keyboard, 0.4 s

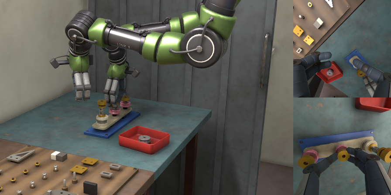R -100 483 1467, -8 98 -16, -40 -18 -90, 18, tips 0 -17 143, 12 18 146, -12 19 146. L -194 406 1274, 0 100 0, -32 0 95, 46, tips 0 32 130, 12 -31 131, -12 -31 131. Base. Camera 560, 1 30 95, 100 -2 0

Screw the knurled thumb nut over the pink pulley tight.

R> d1 s2 e51 x15 L> x1
